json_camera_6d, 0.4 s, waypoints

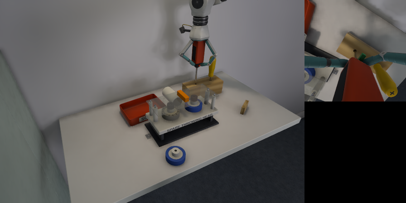R 206 -149 946, 6 81 58, 91 -29 30, 25, tips 0 -19 165, 16 11 166, -15 10 166. Base. Camera 586, -4 -81 -58
{"arm": {"position": [0.206, -0.149, 0.946], "rotation": [-0.411, -0.511, 0.755, 0.910, -0.287, 0.301], "gripper": 0.025, "thumb": [0.000, -0.019, 0.165], "index": [0.016, 0.011, 0.166], "middle": [-0.015, 0.010, 0.166]}, "base": [0.000, 0.000, 0.000]}

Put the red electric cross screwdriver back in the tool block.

{"arm": {"position": [0.208, -0.119, 0.967], "rotation": [-0.411, -0.510, 0.756, 0.909, -0.290, 0.298], "gripper": 0.011, "thumb": [0.000, 0.004, 0.150], "index": [-0.011, -0.006, 0.146], "middle": [0.012, -0.007, 0.147]}, "base": [0.000, 0.000, 0.000]}
